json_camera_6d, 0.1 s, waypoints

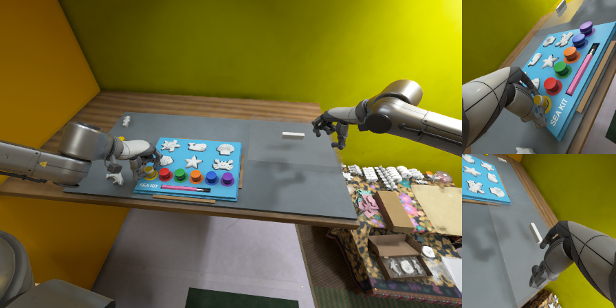R 308 -43 696, -2 69 73, -56 -61 56, 27, tips 15 20 122, 17 81 123, 7 47 80, -11 43 71. L -261 58 684, -1 71 71, -58 58 -58, 12, tips 16 -31 122, 18 -70 123, 7 -48 68, -11 -46 60. Base. Head 15 46. Camera 573, 0 -70 -71
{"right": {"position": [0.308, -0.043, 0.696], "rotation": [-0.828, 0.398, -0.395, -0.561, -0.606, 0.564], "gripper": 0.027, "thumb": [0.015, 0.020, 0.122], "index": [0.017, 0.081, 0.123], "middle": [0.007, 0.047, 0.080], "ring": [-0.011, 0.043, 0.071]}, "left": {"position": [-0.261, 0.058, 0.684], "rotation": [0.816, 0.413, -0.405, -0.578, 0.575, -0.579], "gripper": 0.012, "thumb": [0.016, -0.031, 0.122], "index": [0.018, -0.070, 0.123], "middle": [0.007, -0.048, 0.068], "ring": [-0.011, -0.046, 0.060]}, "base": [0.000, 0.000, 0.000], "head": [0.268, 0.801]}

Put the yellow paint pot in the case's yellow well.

{"right": {"position": [0.308, -0.043, 0.696], "rotation": [-0.822, 0.405, -0.401, -0.570, -0.602, 0.560], "gripper": 0.027, "thumb": [0.015, 0.020, 0.122], "index": [0.017, 0.081, 0.123], "middle": [0.007, 0.047, 0.079], "ring": [-0.011, 0.043, 0.071]}, "left": {"position": [-0.260, 0.065, 0.690], "rotation": [0.816, 0.413, -0.405, -0.579, 0.575, -0.578], "gripper": 0.000, "thumb": [0.016, -0.036, 0.121], "index": [0.019, -0.065, 0.121], "middle": [0.007, -0.048, 0.068], "ring": [-0.012, -0.046, 0.060]}, "base": [0.000, 0.000, 0.000], "head": [0.263, 0.802]}
